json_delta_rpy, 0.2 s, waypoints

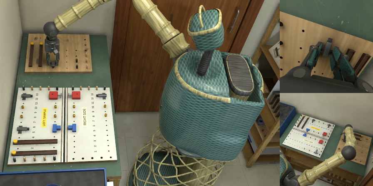R 826 -351 44, 0 0 -100, 98 17 0, 36. Base. Camera 479 1203 1472, -9 -69 -72, -99 -1 14

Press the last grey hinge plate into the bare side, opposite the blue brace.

{"arm": {"position": {"x": -0.8, "y": 0.1, "z": -2.4}, "rotation": {"roll": 0.0, "pitch": -0.1, "yaw": 0.0}}}
